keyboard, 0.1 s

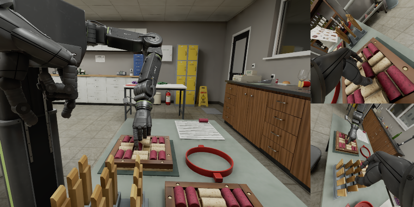R -140 59 202, 0 100 0, 64 0 77, 15, tips 12 20 104, 13 60 105, 5 36 62, -9 34 55, -18 32 50. L -56 255 524, 0 100 0, 3 0 100, 37, tips 13 -6 105, 12 -72 106, 5 -38 53, -8 -35 47, -18 -35 43. Base. Camera 301, 0 21 98, 100 -2 0

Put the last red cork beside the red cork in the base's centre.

R> x1 L> d1 r10 w1 middle 0 -1 0 ring 0 -1 3 little 0 1 2
